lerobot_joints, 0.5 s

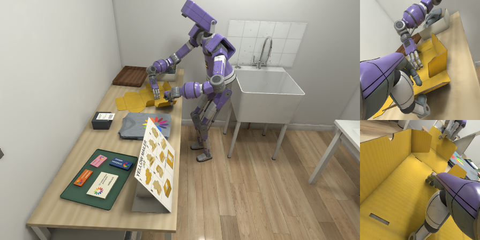R joints 56 23 -44 73 74 -71 -68, 480 -62 798, 2 1 -100, -3 100 1, 96, tips 15 -36 106, 22 130 107, 4 131 108, -13 131 104. L joints 61 63 -63 94 120 -49 -77, 431 200 878, 5 -24 -97, -18 95 -24, 15, tips 17 -18 106, 19 -52 108, 6 -44 74, -10 -40 66. Torso joints 478. Base. Camera 807 1618 1796, -25 -76 -60, -95 30 3
{"right_j1.pos": 56.1, "right_j2.pos": 23.1, "right_j3.pos": -44.3, "right_j4.pos": 73.2, "right_j5.pos": 73.6, "right_j6.pos": -71.3, "right_j7.pos": -68.0, "right_grip.pos": 100, "right_thumb_x.pos": 14.9, "right_thumb_y.pos": -36.1, "right_thumb_z.pos": 105.7, "right_index_x.pos": 21.6, "right_index_y.pos": 130.0, "right_index_z.pos": 106.9, "right_middle_x.pos": 4.0, "right_middle_y.pos": 130.7, "right_middle_z.pos": 108.1, "right_ring_x.pos": -12.6, "right_ring_y.pos": 130.9, "right_ring_z.pos": 104.3, "left_j1.pos": 61.1, "left_j2.pos": 62.7, "left_j3.pos": -63.1, "left_j4.pos": 93.8, "left_j5.pos": 119.9, "left_j6.pos": -49.4, "left_j7.pos": -76.9, "left_grip.pos": 16, "left_thumb_x.pos": 16.5, "left_thumb_y.pos": -18.0, "left_thumb_z.pos": 106.3, "left_index_x.pos": 19.2, "left_index_y.pos": -52.2, "left_index_z.pos": 108.1, "left_middle_x.pos": 6.2, "left_middle_y.pos": -43.6, "left_middle_z.pos": 74.0, "left_ring_x.pos": -9.9, "left_ring_y.pos": -40.2, "left_ring_z.pos": 66.0, "t1.pos": 478.1, "forward.pos": 0.0, "left.pos": 0.0, "turn_left.pos": 0.0}

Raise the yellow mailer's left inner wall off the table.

{"right_j1.pos": 57.0, "right_j2.pos": 22.5, "right_j3.pos": -46.5, "right_j4.pos": 72.1, "right_j5.pos": 70.2, "right_j6.pos": -72.2, "right_j7.pos": -65.8, "right_grip.pos": 100, "right_thumb_x.pos": 14.8, "right_thumb_y.pos": -35.9, "right_thumb_z.pos": 105.8, "right_index_x.pos": 21.7, "right_index_y.pos": 129.6, "right_index_z.pos": 106.8, "right_middle_x.pos": 4.0, "right_middle_y.pos": 107.7, "right_middle_z.pos": 118.2, "right_ring_x.pos": -12.1, "right_ring_y.pos": 131.1, "right_ring_z.pos": 104.6, "left_j1.pos": 78.8, "left_j2.pos": 57.1, "left_j3.pos": -74.5, "left_j4.pos": 105.2, "left_j5.pos": 94.1, "left_j6.pos": -54.4, "left_j7.pos": -41.0, "left_grip.pos": 0, "left_thumb_x.pos": 17.6, "left_thumb_y.pos": -36.0, "left_thumb_z.pos": 102.9, "left_index_x.pos": 21.6, "left_index_y.pos": -39.9, "left_index_z.pos": 101.2, "left_middle_x.pos": 6.3, "left_middle_y.pos": -43.5, "left_middle_z.pos": 68.3, "left_ring_x.pos": -9.9, "left_ring_y.pos": -40.3, "left_ring_z.pos": 60.4, "t1.pos": 476.7, "forward.pos": 0.0, "left.pos": 0.0, "turn_left.pos": 0.0}
